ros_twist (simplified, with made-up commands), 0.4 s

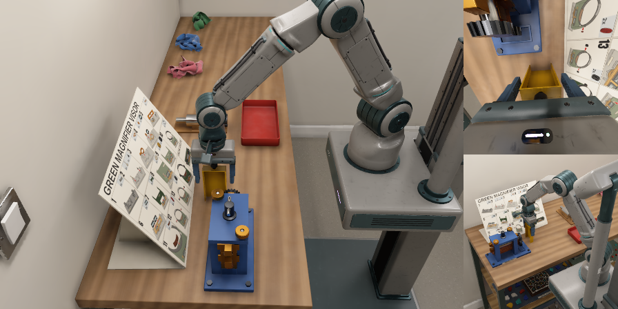R 524 140 943, 0 0 -100, 100 1 0, 84. Base. Camera 431 913 1684, 4 -76 -65, -100 -4 -2

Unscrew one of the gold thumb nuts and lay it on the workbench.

twist: {linear: {x: 0.000, y: 0.000, z: 0.042}, angular: {x: 0.00, y: 0.00, z: 0.00}}
gripper: {position: 0.084}
cmd_vel: {linear: {x: 0.000, y: 0.000}, angular: {z: 0.000}}
